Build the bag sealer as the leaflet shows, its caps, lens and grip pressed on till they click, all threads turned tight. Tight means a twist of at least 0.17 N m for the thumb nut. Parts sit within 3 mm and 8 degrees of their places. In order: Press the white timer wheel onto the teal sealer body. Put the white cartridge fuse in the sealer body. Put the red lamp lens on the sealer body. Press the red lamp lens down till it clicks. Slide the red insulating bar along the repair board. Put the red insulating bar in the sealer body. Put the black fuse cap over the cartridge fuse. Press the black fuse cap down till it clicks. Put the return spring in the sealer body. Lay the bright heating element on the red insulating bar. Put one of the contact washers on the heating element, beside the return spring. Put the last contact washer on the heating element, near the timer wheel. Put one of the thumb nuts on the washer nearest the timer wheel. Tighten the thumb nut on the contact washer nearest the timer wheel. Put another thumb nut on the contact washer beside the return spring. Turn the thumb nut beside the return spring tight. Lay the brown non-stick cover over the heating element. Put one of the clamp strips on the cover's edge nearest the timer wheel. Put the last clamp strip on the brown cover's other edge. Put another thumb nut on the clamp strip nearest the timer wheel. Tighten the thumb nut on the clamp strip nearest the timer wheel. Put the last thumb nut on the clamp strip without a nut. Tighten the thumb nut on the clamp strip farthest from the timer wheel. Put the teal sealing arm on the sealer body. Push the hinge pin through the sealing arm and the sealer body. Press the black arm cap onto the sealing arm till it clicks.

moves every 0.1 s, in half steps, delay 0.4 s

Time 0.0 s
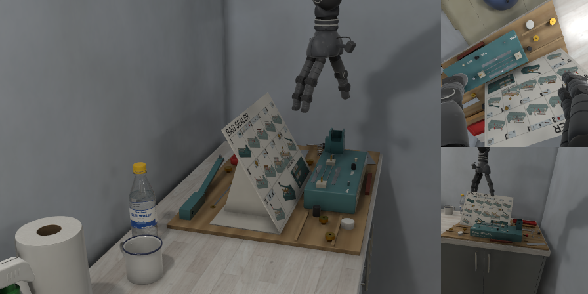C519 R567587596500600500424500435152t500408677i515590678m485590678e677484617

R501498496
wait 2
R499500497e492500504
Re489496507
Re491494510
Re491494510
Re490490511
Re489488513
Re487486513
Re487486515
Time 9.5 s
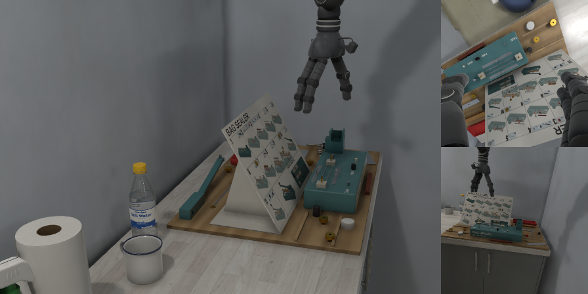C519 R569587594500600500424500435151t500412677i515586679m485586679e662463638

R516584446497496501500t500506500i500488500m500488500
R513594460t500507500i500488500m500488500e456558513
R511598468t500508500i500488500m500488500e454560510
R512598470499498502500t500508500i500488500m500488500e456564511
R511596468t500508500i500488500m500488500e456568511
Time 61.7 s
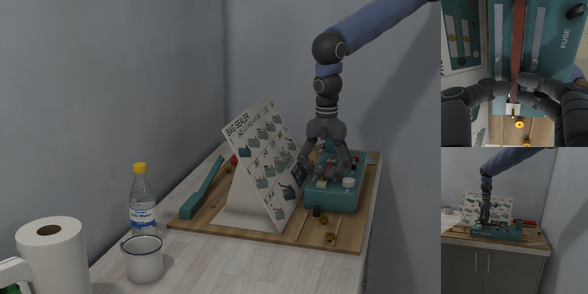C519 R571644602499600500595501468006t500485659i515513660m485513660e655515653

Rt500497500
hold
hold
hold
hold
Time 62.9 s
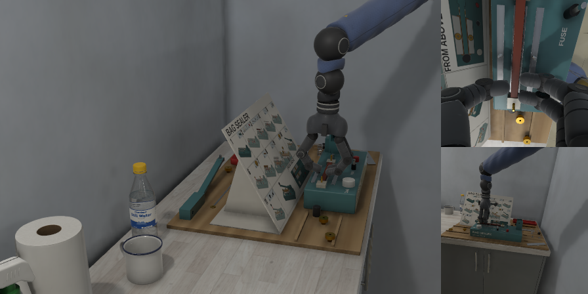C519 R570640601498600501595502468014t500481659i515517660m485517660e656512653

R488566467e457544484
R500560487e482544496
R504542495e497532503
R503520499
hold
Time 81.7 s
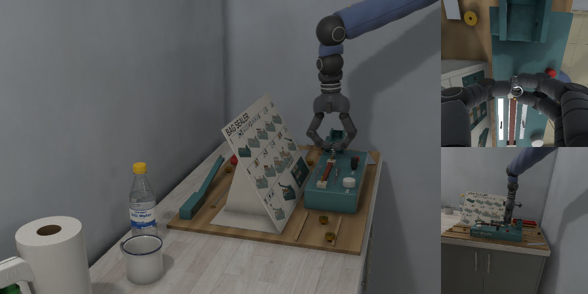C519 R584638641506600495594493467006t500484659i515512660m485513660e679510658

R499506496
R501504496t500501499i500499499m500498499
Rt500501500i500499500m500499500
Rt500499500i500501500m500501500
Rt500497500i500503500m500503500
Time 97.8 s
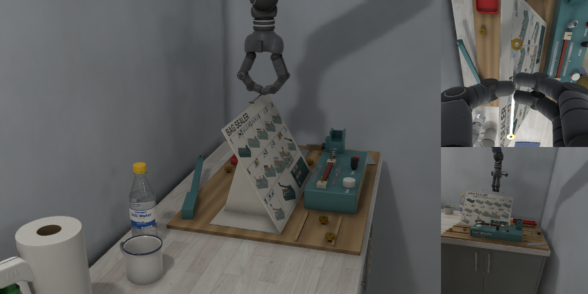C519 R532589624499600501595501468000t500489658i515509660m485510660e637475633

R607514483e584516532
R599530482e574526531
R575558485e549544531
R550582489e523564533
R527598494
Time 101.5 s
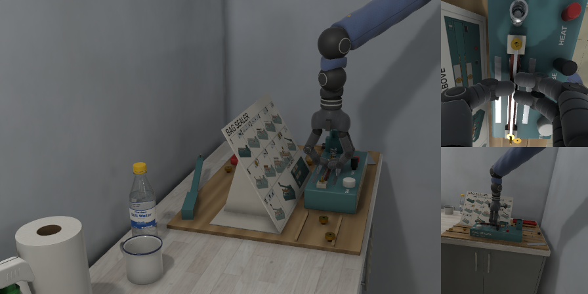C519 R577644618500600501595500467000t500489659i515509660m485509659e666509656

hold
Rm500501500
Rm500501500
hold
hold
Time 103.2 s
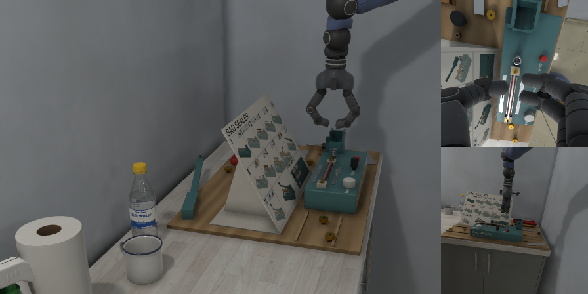C519 R583617638499600500597501477017t500480659i515519660m485519660e683497656

R528534594502488501500e515522507
R525554584503488499500e500526506
R519574570503490499500e491534508
R516590554502492501500
R515596545504494501500
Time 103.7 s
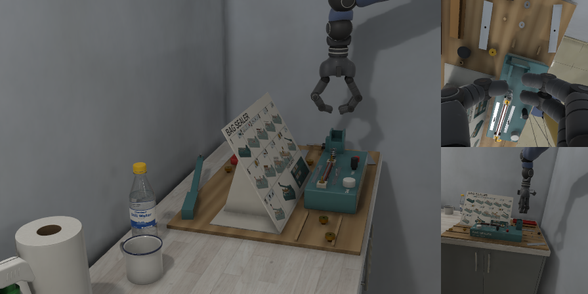C519 R590616666500600499599500489017t500479659i515519660m485519660e694498657

R514596540504496501500
R511586535502496501500e484564510
R510574528502496501500e497572509
R508554520e504566508
R505534510502498501500e501546504
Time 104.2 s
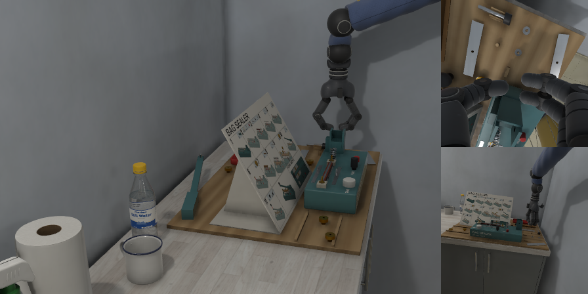C519 R595636683500600499600499497017t500479659i515519660m485519660e693507659

R501514503e493522502
hold
hold
hold
R501516498
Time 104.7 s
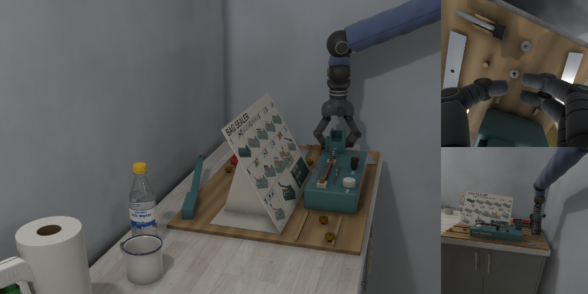C519 R597654691501600500600499500017t500479659i515519660m485519660e692521661

R501532498
R501534496
R499526496
R501514496
hold
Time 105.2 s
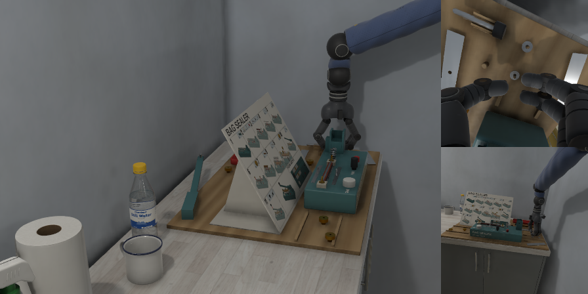C519 R597657691501600500600499500017t500479659i515519660m485519660e691522661

hold
Rt500504500i500496500m500496500
Rt500505500i500495500m500495500
Rt500505500i500495500m500495500
Rt500501500i500499500m500499500
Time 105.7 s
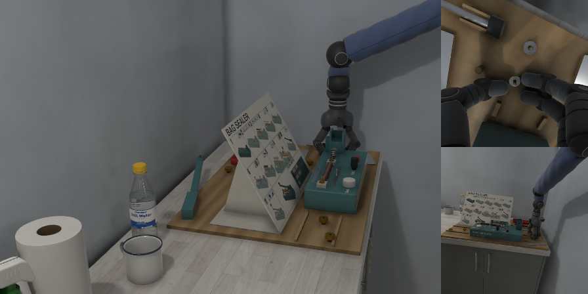C519 R597662691500600500600500500017t500479659i515519660m485519660e690526661

Rt500500499i500499499m500499499
Rt500502498i500497498m500498499
Rt500503497m500497498
Rm500498499
Rt500504498i500495498m500498499
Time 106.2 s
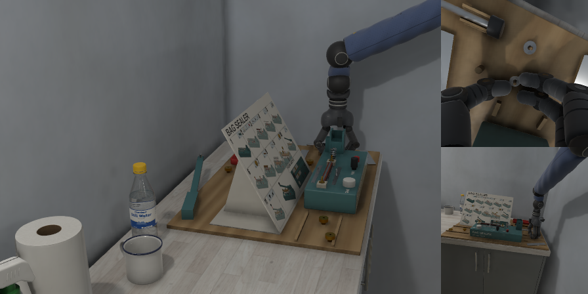C519 R597662691500600500600500500009t500484659i515516660m485515660e690526661

hold
hold
R501476496t500504499m500499500
R499454496
R496430486499502502500
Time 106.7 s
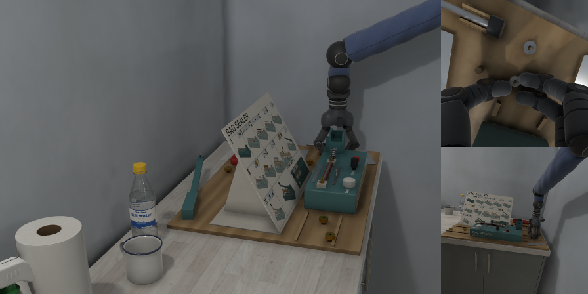C519 R597662691500600500600500500008t500484657i515516660m485512658e690526661

R494414473499506502500t500504498i500494497m500499500e513468498
R493404464500508500500e508458496
R490402459501510498500
R487404451501512498500
R487408445499514497500
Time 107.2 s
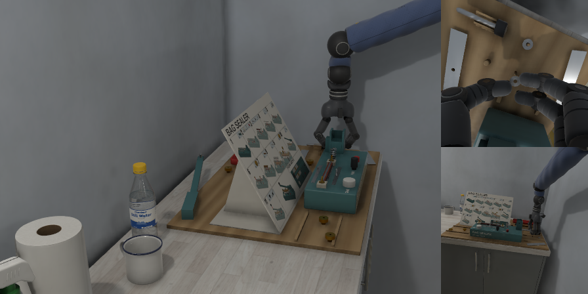C519 R596652689499600500600501499007t500484658i515516661m485511658e693522661

R482420433498516499500
R476436418498520499500e485472495
R474460405500524500500e469462492
R473480398501524498500e465468493
R471504396498524499500e461490496
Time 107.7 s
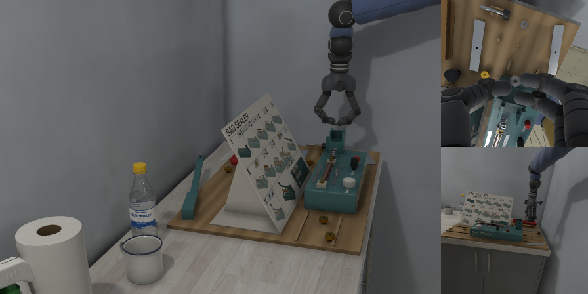C519 R593627677499600501599501488006t500484658i515516661m485510658e697512660

R472524400498524499500
R477542410498524499500
R479554417498522499500
R483556431497516501500
R486550447499512502500
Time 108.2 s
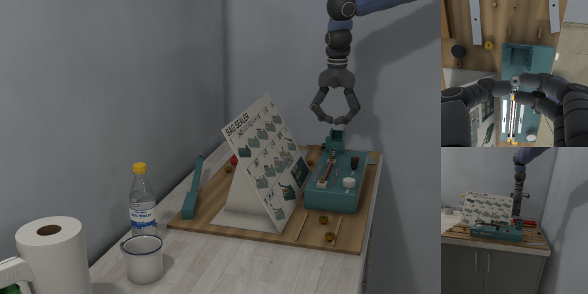C519 R587621654500600501595501469006t500484658i515516661m485510658e691504659

R493538464499508502500
R496524475500506500500e484510499
R498510487e492502499
hold
hold
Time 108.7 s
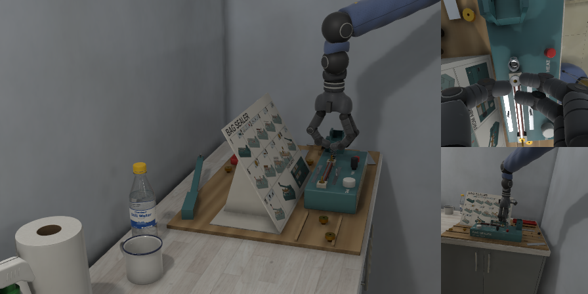C519 R582635634500600501588500453006t500484658i515516661m485510658e680511659

hold
R501498496
R499502496
R497506497
R499508497
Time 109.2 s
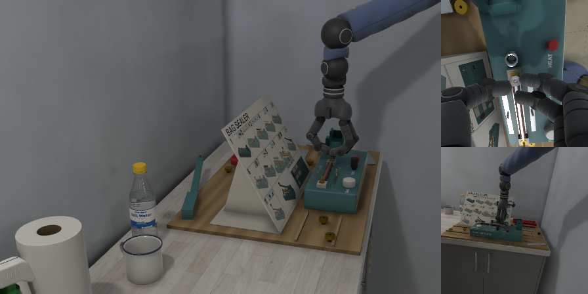C519 R581638631500600500587500450006t500484658i515516661m485510658e677511658

R501508498
R501508498
R501508496
R501508496
R501506498
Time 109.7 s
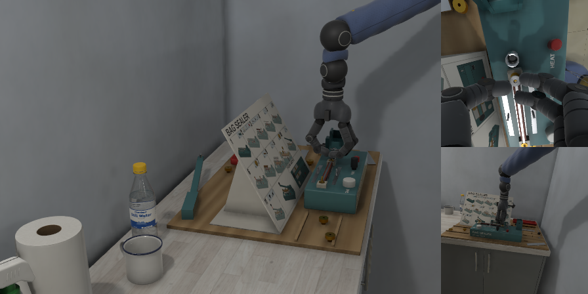C519 R580640631500600500587500450006t500484658i515516661m485510658e676512658

R501504498t500502499i500497499
Rt500499500i500501500
Rt500498500i500502500m500502500
Rt500497500i500503500m500503500
Ri500502500m500505501
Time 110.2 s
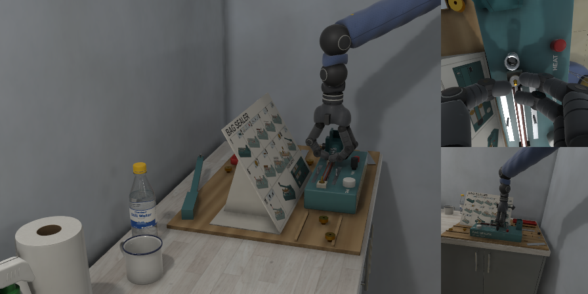C519 R580643632500600500587500450006t500484658i515516661m485510658e676514659

Rm500505501
Rt500499500i500499499m500504501
Rm500503501
hold
Rm500501501
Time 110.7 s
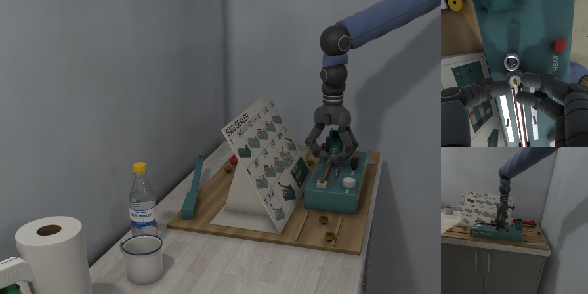C519 R581643632500600500587500450012t500482659i515518661m485514658e676514659

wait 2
R501474498
R503450505500498500500t500498500i500502500m500502500
R511432529500490500500
R520428555500484500500e542470501
R524428573500480500500e546468500
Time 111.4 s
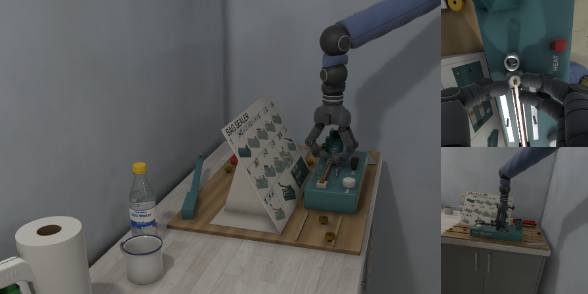C519 R581643632500600500587500450014t500481658i515518660m485518660e676514659

R525434584500476500500e551470500
R528448594500472500500
R532464601501472498500
R531482603501472498500
R533494604503470499500e523502501
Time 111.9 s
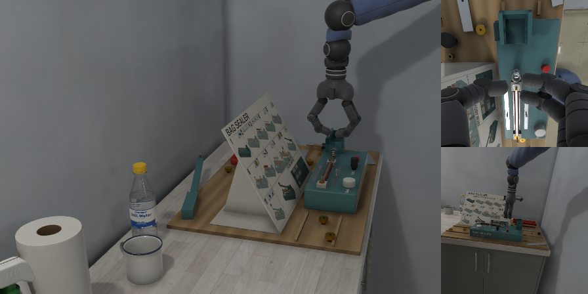C519 R585625645499600500593501462018t500479659i515519660m485519660e686506659

R532512601502470501500e512506502
R531530599502472501500e505516504
R528554587502474501500e496526505
R524572575502478501500
R519586563503482499500
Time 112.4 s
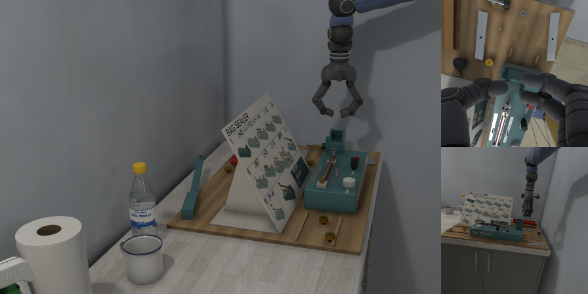C519 R593620674500600499599500489018t500479659i515519660m485519660e696504659

R517594552504486499500
R514588540504488501500e485562508
R512574533502490501500e487562506
R511554525502492501500
R506534515502494501500
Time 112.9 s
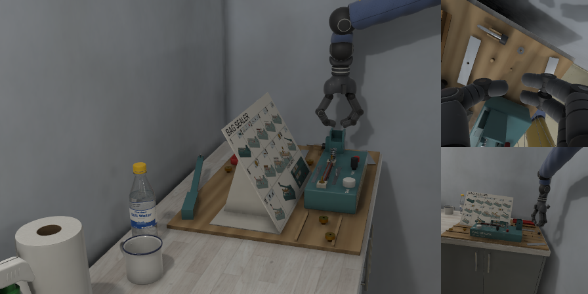C519 R599638696500600499599500510018t500479659i515519660m485519660e695510660

R501514504
R501502498
hold
hold
R501516496
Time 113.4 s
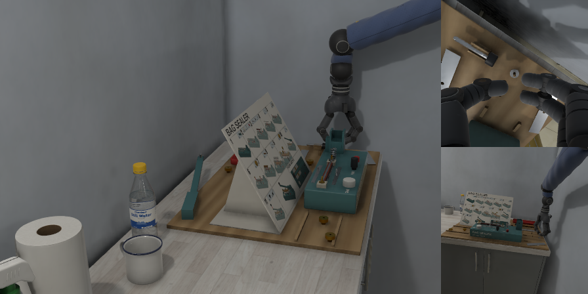C519 R602654704501600499598500518018t500479659i515519660m485519660e692521661

R502532494501500503500
R501536496
R501526498
R499514496
hold
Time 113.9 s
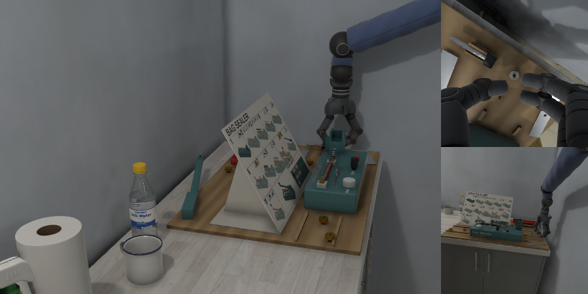C519 R602656704500600500598500518018t500479659i515519660m485519660e692522661

hold
Rt500505500i500496500m500496500
Rm500495500
Rt500505500i500495500
Rt500504500i500495500m500495500
Rt500500499i500499500m500500499
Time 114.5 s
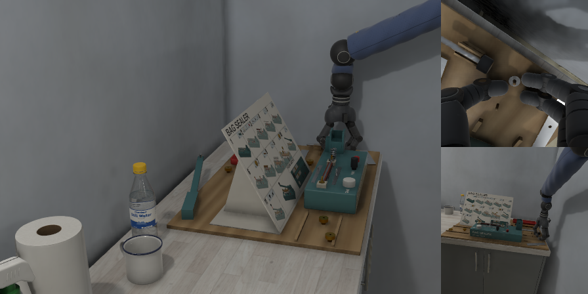C519 R602663704499600500598501518018t500479658i515519660m485520660e691526662

Rt500501498i500498499m500500499
Rt500503498i500497498m500499499
Rt500503498
Rt500504498i500496498m500497499
hold
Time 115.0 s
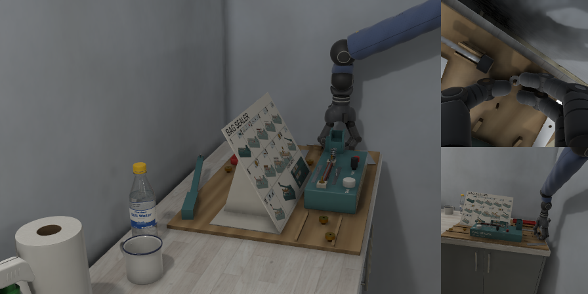C519 R602662704499600500598501518008t500484659i515516660m485514660e691526662

hold
R501476496m500499500
R500452494
R495430477500504500500t500504498i500495498
R489420456501508498500e505466497
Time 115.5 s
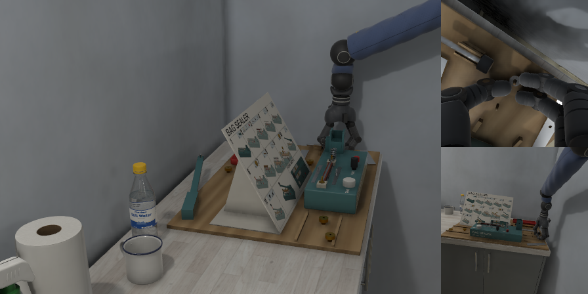C519 R602663704499600500598501518007t500484658i515516660m485512658e691526661

R483414442501512498500e503464497
R480414432498512499500e503468497
R480416428498514499500
R478418427498514499500
R476424420498514499500
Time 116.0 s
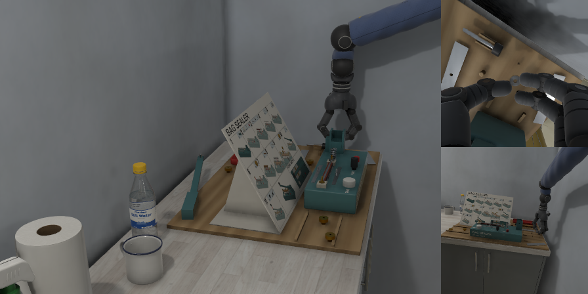C519 R600648698499600501599500514007t500484658i515516660m485511658e695520661

R474432413499516497500
R472446406499518497500e476480496
R468462399498520499500e468470494
R467478394498520499500e463464492
R467488394498520499500e460476493
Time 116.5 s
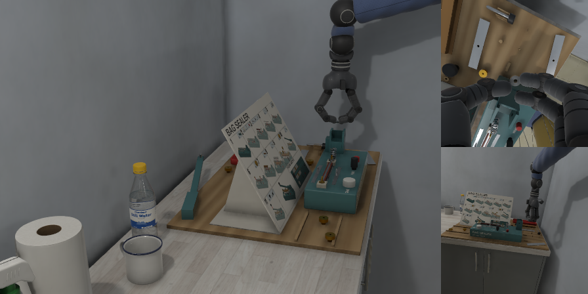C519 R595628681499600501600501502007t500484658i515516660m485511658e698511660

R468496393498520499500e457496496
R468498393498520499500e455500496
R468500393498520499500e451498494
R468500393500520500500
R467506394500520500500
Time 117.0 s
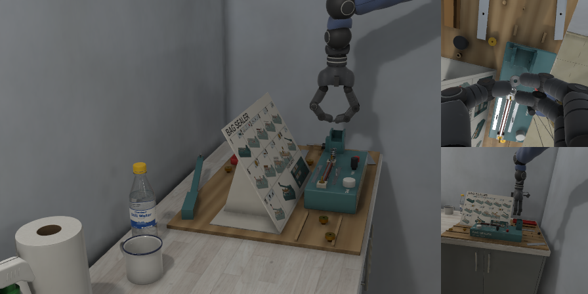C519 R586620651500600501598500482007t500484658i515516660m485511658e691503658

R469514395497520501500
R469524397497520501500e436514489
R471534402498518499500e428516487
R471542404500518500500e427526486
R473548409499518502500e433534486
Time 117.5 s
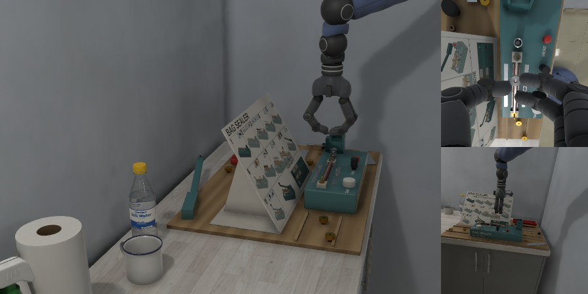C519 R577621623500600501593500464007t500484658i515516660m485511658e676502656

R478546421499514502500t500504499i500493497
R481538435499512502500
R487528451498510499500
R492518466498506499500
R497508482
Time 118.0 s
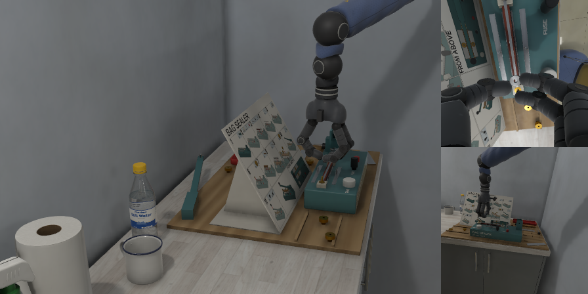C519 R569633598500600501585500448007t500484658i515516660m485511658e655507652

hold
hold
R499496497
hold
hold
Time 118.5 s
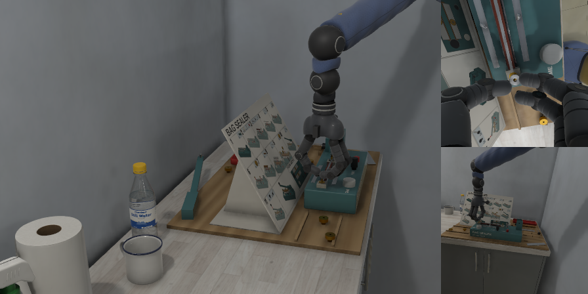C519 R566639589500600500582500443007t500484659i515516660m485511658e645512649

R499500497
R499504497
R497506495
R499506496
R501506496
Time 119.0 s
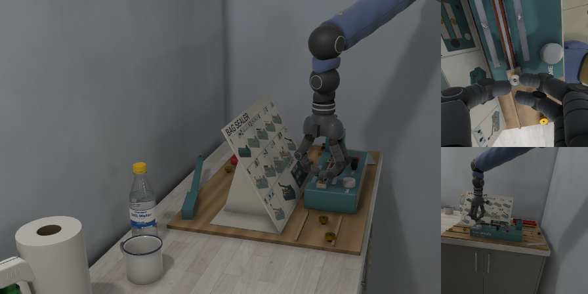C519 R566639589500600500582500443007t500484659i515516660m485511658e645512649

R501508496
R501508496
R501508498
R501504498t500503499i500496498m500499500
Rt500501500i500499500m500499500
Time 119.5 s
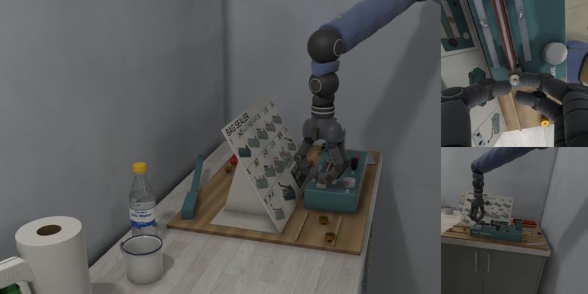C519 R566641589500600500582500443007t500484659i515516660m485511658e645514649

R501498496t500498500i500501500m500502500
Rt500497500i500503500m500504500
Rt500497500
Rt500498500i500501500m500504501
hold
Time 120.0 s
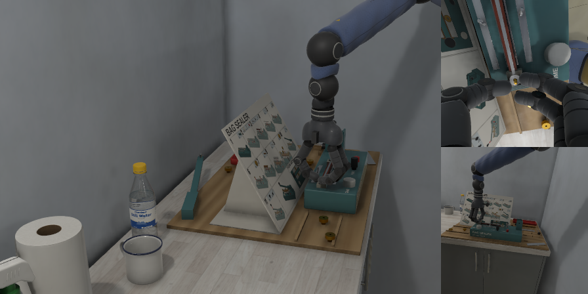C519 R566643589500600500582500443006t500484659i515516660m485511658e644515649

Rm500503502
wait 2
R499480496e506486502
R499464489t500496500i500504500m500504500
R498470461i500505500m500505500
R495492431i500504500
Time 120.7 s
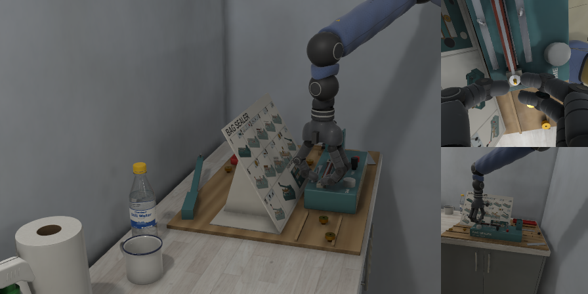C519 R566643589500600500582500443014t500481659i515518660m485517660e644515649

R493518420t500498499
R494540422e443528475
R496546436
R497540451
R501530465
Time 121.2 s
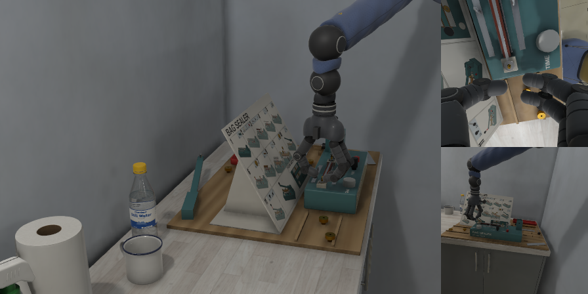C519 R565638581500600500582500443021t500477659i515522660m485521660e640512647

R499520477
R500508487
R500502494
hold
hold
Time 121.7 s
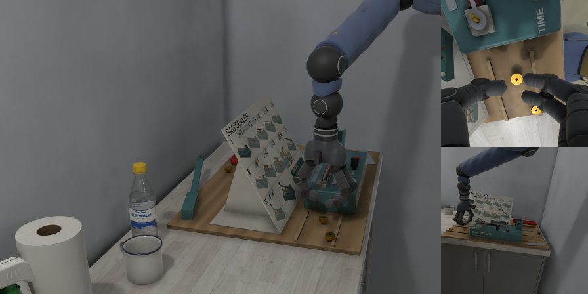C519 R564649566500600500582500443023t500476658i515522660m485522660e627520641

R501516498
R501532498
R501536498
R501528496501500503500
R501516496
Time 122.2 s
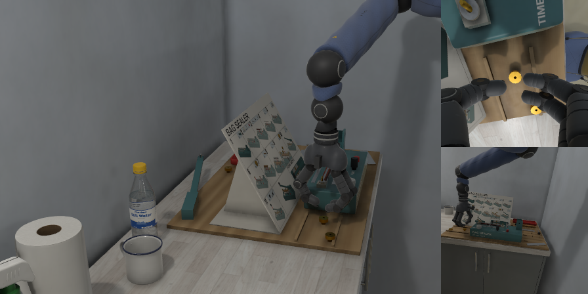C519 R564651564500600500582500443023t500476658i515522660m485522660e626521640

hold
hold
Rt500505500i500496500m500496500
Rt500506500i500495500m500495500
Ri500495500m500495500
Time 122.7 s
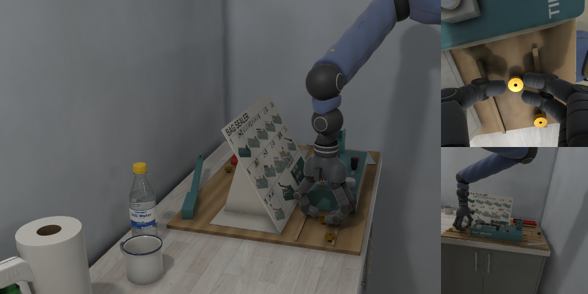C519 R564659564499600500582501443023t500476658i515522660m485522660e625527640

Rt500503500i500495500m500495500
Rt500498500i500499500m500495500
Rt500499499i500499499m500500499
Rt500502498i500497498m500499499
Rt500504498i500496498m500498498
Rt500503500i500497499m500499500
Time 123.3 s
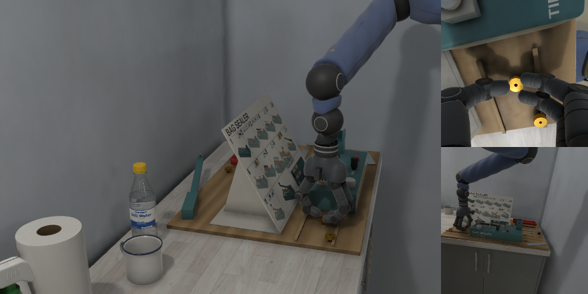C519 R564659565499600500582501443013t500481659i515518661m485517660e625527640

hold
Rt500503499i500496499m500498500
Rt500503498i500496498m500498499
hold
Rt500504498
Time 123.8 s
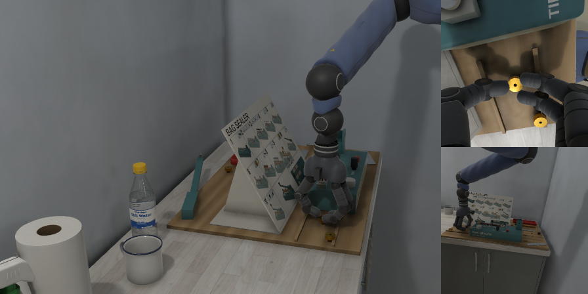C519 R564659565499600500582501443012t500481658i515517660m485515660e625527640

hold
R501486498m500498499
R500468500e506474502
R503446511
R505426531
R508420551
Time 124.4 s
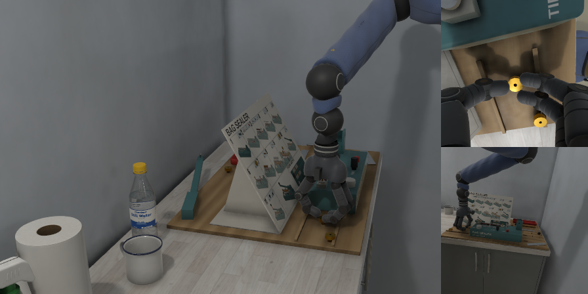C519 R564659564499600500582501443012t500481658i515517660m485515660e625527640

R508422566
R510436571i500495498m500497499
R508458570t500505497m500497498e556472521
R506478559501500498500i500494497
R503488543t500505498i500495498m500497499
